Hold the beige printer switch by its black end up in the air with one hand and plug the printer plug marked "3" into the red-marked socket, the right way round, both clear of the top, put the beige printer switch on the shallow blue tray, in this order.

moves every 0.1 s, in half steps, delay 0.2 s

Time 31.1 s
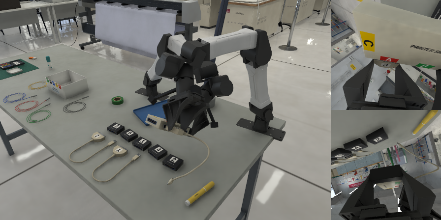C531 R507633430432538438565493425070 L504618403504567426567553552055

hold
hold
hold
L497500500
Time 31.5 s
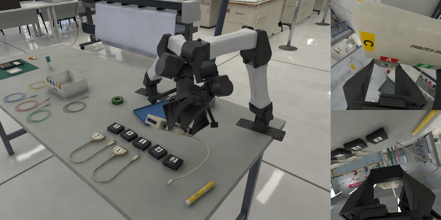C531 R507633430432538438565493425070 L504618403504567426567553552055

L493500501497498497500
R496486493 L493500504499498498500
R498488491493502501500 L491500505500500500500
R504488489494500500500 L487504513503502503500
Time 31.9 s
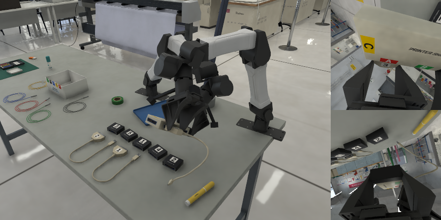C531 R507633430432538438565493425070 L503618404505567426568552552055

R514490488493496498500 L481508518507506505500
R514490486493494498500 L478510521509506505500
R516490484495494497500 L477510522511508507500
hold
